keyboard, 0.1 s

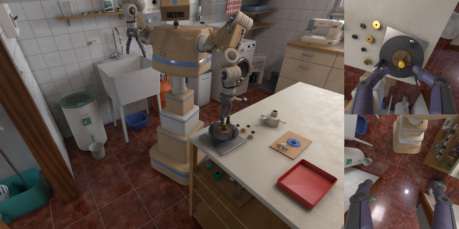R -240 317 1193, 0 100 0, 80 0 -60, 126, tips 0 -74 146, 0 74 147. L 243 555 797, 0 100 0, -57 0 -82, 48, tips 0 33 146, 0 -32 146. Base. Camera 702, -3 55 84, 100 5 0

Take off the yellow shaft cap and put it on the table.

L> f3 x10 thumb 0 -1 0 index 0 1 0
